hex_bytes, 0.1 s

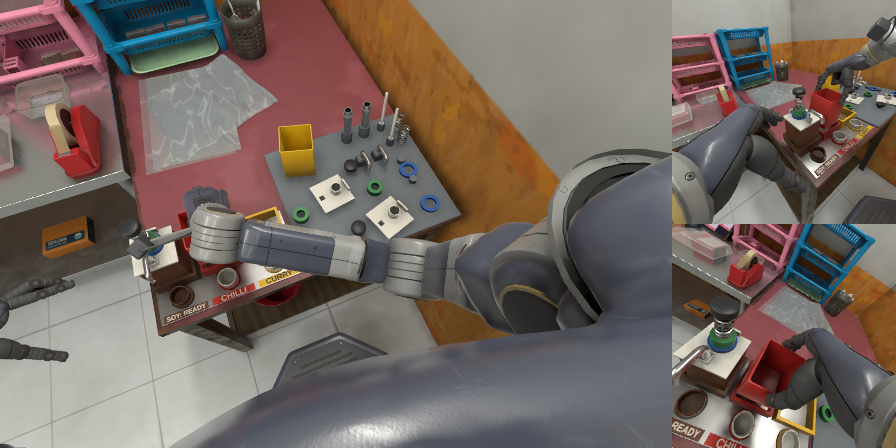R -268 598 286, -24 97 2, -38 -11 92, 80, tips 15 2 124, 24 99 126, 6 95 125, -10 43 56, -22 42 51. L -462 571 96, 55 79 26, 8 26 -96, 96, tips 15 12 123, 21 -106 124, 4 -106 125, -13 -107 122, -28 -104 102. Base. Head -22 64. Camera 763, 0 90 44, 100 0 0

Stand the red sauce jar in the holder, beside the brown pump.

7F280181E80C81380E52B800800800800800800800800800800800800800800800800800800800800800000800800800800800800800800800800800800800800800800800800800800
